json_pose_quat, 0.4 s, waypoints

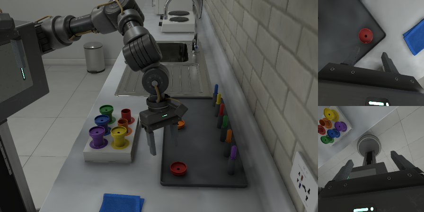R 296 -113 342, 0 0 -100, 0 -100 0, 110. L 644 72 85, 14 -10 -98, -57 -82 0, 65. Base. Camera 909 -556 606, -35 80 -49, 92 40 -2
{"right": {"position": [0.296, -0.113, 0.342], "rotation": [0.000, -1.000, 0.000, 0.000], "gripper": 0.110}, "left": {"position": [0.644, 0.072, 0.085], "rotation": [0.027, 0.950, -0.299, 0.084], "gripper": 0.065}, "base": [0.000, 0.000, 0.000]}

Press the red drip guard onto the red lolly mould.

{"left": {"position": [0.691, 0.070, 0.051], "rotation": [0.030, 0.948, -0.299, 0.100]}}
